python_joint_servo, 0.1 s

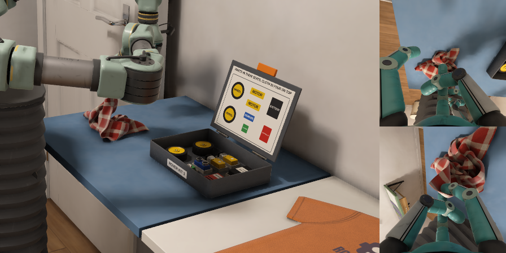R joints 83 13 -84 98 -100 71 -21, 425 141 912, -17 59 -79, -21 -80 -56, 12, tips 0 28 100, 7 0 145, -7 3 145. L joints 114 35 -119 89 -96 91 -15, 545 224 943, 0 0 -100, 82 -57 0, 42, tips 0 -28 102, 45 -26 147, -6 -3 146. Torso joints 295. Base. Camera 94 -1545 1494, 30 88 -37, 95 -30 6
right.servo_j([1.452, 0.233, -1.472, 1.703, -1.744, 1.231, -0.361])
right.gripper.move(0.012)
right.move_thumb(0.000, 0.028, 0.100)
right.move_index(0.007, 0.000, 0.145)
right.move_middle(-0.007, 0.003, 0.145)
left.servo_j([1.995, 0.604, -2.079, 1.552, -1.679, 1.591, -0.258])
left.gripper.move(0.042)
left.move_thumb(0.000, -0.028, 0.102)
left.move_index(0.045, -0.026, 0.147)
left.move_middle(-0.006, -0.003, 0.146)
torso.move(0.295)
base.move(0.000, 0.000, 0.000)

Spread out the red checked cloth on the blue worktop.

right.servo_j([1.526, 0.252, -1.516, 1.867, -1.821, 1.216, -0.517])
right.gripper.move(0.000)
right.move_thumb(0.000, 0.029, 0.102)
right.move_index(0.004, 0.002, 0.145)
right.move_middle(-0.001, 0.000, 0.141)
left.servo_j([1.934, 0.565, -2.062, 1.591, -1.712, 1.529, -0.098])
left.move_thumb(0.000, -0.029, 0.102)
left.move_index(0.045, -0.026, 0.146)
